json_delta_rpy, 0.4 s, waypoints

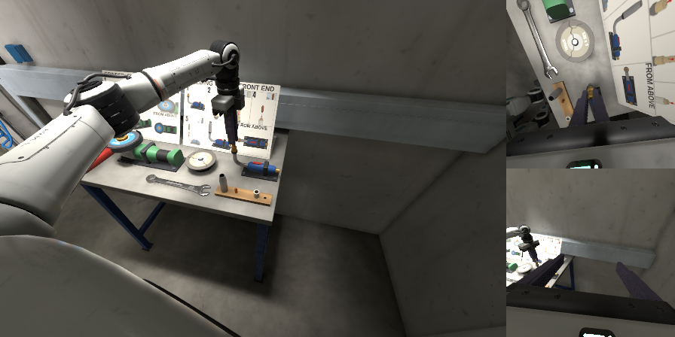R 403 -245 468, 88 37 -29, 37 -93 -9, 128. L 599 324 149, 1 0 -100, 100 7 1, 12. Base. Head 25 43. Camera 144 34 511, 66 31 -69, 42 -91 0

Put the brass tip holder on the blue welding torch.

{"right": {"position": {"x": 0.8, "y": 1.4, "z": 0.0}, "rotation": {"roll": 0.0, "pitch": 0.1, "yaw": 0.0}}, "left": {"position": {"x": -0.5, "y": -0.2, "z": -7.9}, "rotation": {"roll": 0.4, "pitch": 0.5, "yaw": -56.0}, "grip": 0.00}, "base": {"forward": -0.1, "left": 0.0, "turn_left": 0.0}, "head": {"pan": -0.1, "tilt": 0.0}}
